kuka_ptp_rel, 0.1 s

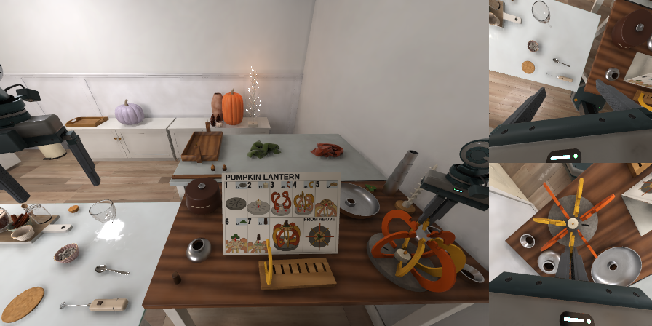R joints 96 75 -95 96 -89 90 -119, 544 -552 163, 0 0 -100, 64 77 0, 5. L joints 136 78 -108 117 111 -110 70, 419 472 352, 0 0 -100, 48 -88 0, 128. Torso joints 743. Base. Camera 142 6 636, 82 6 -56, 8 -100 0

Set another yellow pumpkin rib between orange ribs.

R: PTP_REL {A1 -0.12, A2 -0.01, A3 -0.02, A4 -0.02, A5 -0.04, A6 -0.13, A7 0.00}
R: GRIP(0.3)
